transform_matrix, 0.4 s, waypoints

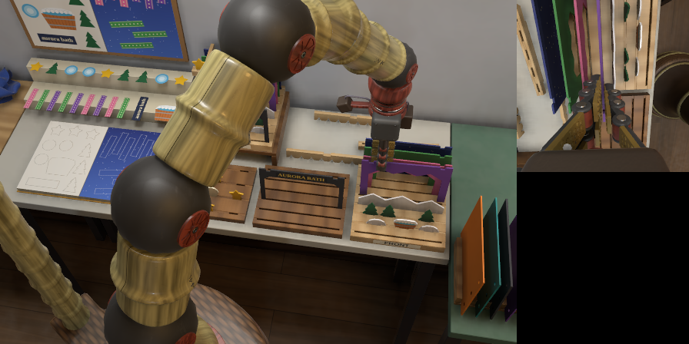R 619 24 155, 3 -3 -100, -84 -55 -1, 2. Base. Camera -62 -368 1172, 39 45 -81, 70 -71 -6
matrix: 0.548 -0.836 0.028 0.619 -0.836 -0.548 -0.028 0.024 0.039 -0.008 -0.999 0.155; gripper: 0.002
base: 0.000 0.000 0.000

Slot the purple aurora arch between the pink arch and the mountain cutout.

matrix: 0.548 -0.836 0.030 0.620 -0.836 -0.549 -0.027 0.025 0.039 -0.010 -0.999 0.146; gripper: 0.000
